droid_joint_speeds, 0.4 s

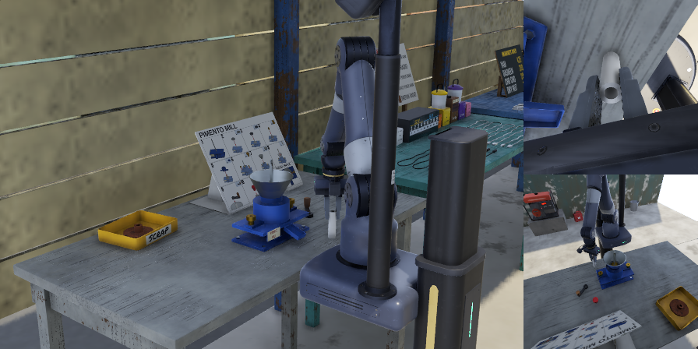R joints 40 32 111 0 37 8, 325 -225 73, 0 0 -100, -74 -67 0, 21. Torso joints 520. Base. Camera -799 1441 817, 62 -73 -29, -77 -64 -1

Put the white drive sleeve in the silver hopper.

[-0.03, -0.20, -0.05, 0.00, 0.25, 0.03, 0.99, 0.000, 0.000, 0.000, 0.000]
